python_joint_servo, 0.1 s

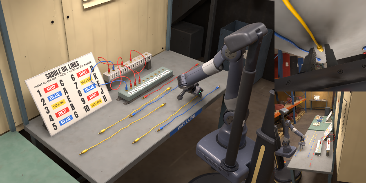R joints -23 16 116 -48 69 -51, 366 -35 877, 13 -69 -71, 98 19 0, 23. Torso joints 368. Base. Camera -729 1206 1937, 68 -49 -54, -59 -81 0
arm.servo_j([-0.406, 0.275, 2.024, -0.831, 1.203, -0.899])
arm.gripper.move(0.023)
torso.move(0.368)
base.move(0.000, 0.000, 0.000)

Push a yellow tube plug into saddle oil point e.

arm.servo_j([-0.402, 0.283, 2.027, -0.838, 1.193, -0.891])
